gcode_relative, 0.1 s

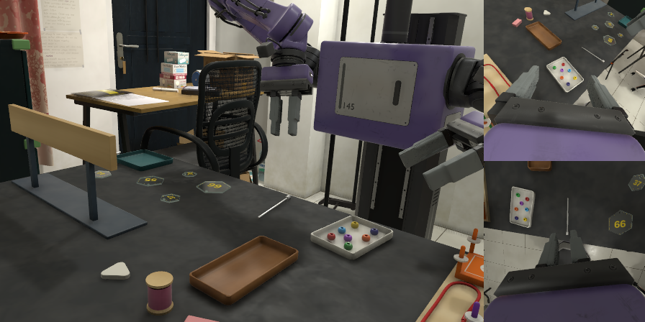R 451 -16 149, 30 24 -92, 35 -93 -13, 24. L 451 255 136, 57 -62 -54, -74 -68 1, 94. Camera 1087 475 320, -70 -66 -29, -70 72 4

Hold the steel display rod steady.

T1 G91 G1 X-2.7 Y2.8 Z-11.0 A-2.2 B3.5 C-1.2 S24.4
T2 G91 G1 X2.0 Y-5.4 Z-9.5 A1.4 B1.0 C-0.8 S94.0
